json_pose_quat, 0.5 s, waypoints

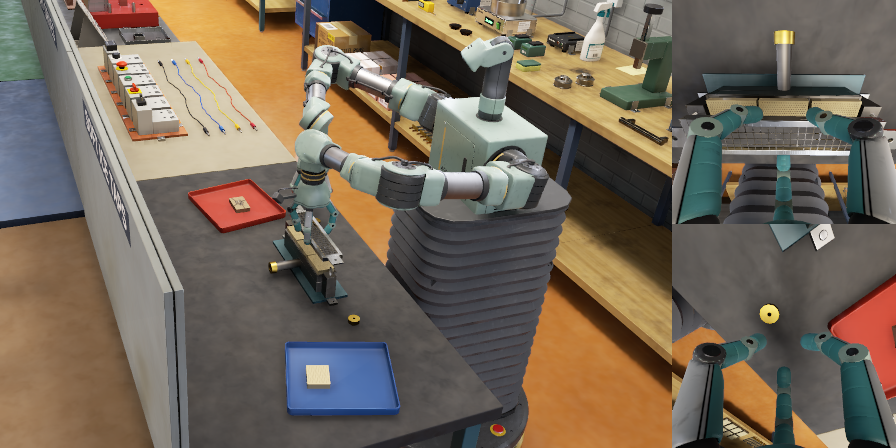R 410 -236 70, 0 0 -100, 53 -85 0, 45, tips 0 -31 146, 26 15 146, -26 15 147. L 499 7 112, -2 0 -100, 55 -83 -1, 63, tips 0 37 146, 33 -17 146, -39 -23 147. Base. Camera 1085 1528 1109, -34 -79 -51, -93 35 7
{"right": {"position": [0.410, -0.236, 0.070], "rotation": [0.000, -0.961, -0.275, 0.000], "gripper": 0.045, "thumb": [0.000, -0.031, 0.146], "index": [0.026, 0.015, 0.146], "middle": [-0.026, 0.015, 0.147]}, "left": {"position": [0.499, 0.007, 0.112], "rotation": [0.002, -0.958, -0.288, 0.009], "gripper": 0.063, "thumb": [0.000, 0.037, 0.146], "index": [0.033, -0.017, 0.146], "middle": [-0.039, -0.023, 0.147]}, "base": [0.000, 0.000, 0.000]}

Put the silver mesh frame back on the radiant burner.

{"right": {"position": [0.409, -0.236, 0.070], "gripper": 0.046, "thumb": [0.000, -0.031, 0.147], "index": [0.027, 0.015, 0.147], "middle": [-0.027, 0.015, 0.147]}, "left": {"position": [0.510, 0.007, 0.106], "rotation": [0.001, -0.958, -0.288, 0.006], "gripper": 0.049, "thumb": [0.000, 0.031, 0.144], "index": [0.024, -0.018, 0.144], "middle": [-0.026, -0.012, 0.144]}, "base": [0.000, 0.000, -0.001]}
